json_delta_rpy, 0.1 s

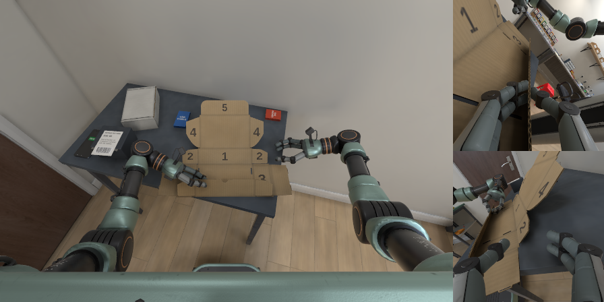R 553 -207 820, 7 93 -35, 93 -19 -31, 60, tips 0 -39 146, 12 37 146, -12 38 147. L 426 82 814, -33 -89 -33, -72 1 70, 0, tips 0 8 145, 12 -6 146, -12 -5 145. Base. Head 0 55. Camera 124 -1 1445, 57 0 -82, 0 -100 0

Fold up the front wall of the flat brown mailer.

{"left": {"middle": {"middle_x": 0.0, "middle_y": -1.3, "middle_z": 0.9}}}
